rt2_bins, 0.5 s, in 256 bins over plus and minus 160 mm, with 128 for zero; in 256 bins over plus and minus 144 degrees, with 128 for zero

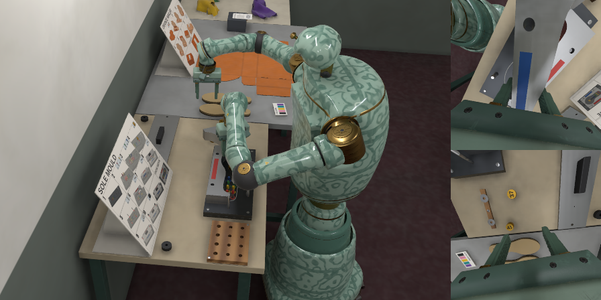R 435 -380 169, 0 0 -100, 100 -10 0, 65. L 379 -45 133, 0 0 -100, 99 16 0, 48. Base. Camera 632 1392 1262, -13 -78 -61, -99 13 4

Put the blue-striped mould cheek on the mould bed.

0 128 128 128 128 128 128 104 102 140 128 128 128 113 167 128 128 128
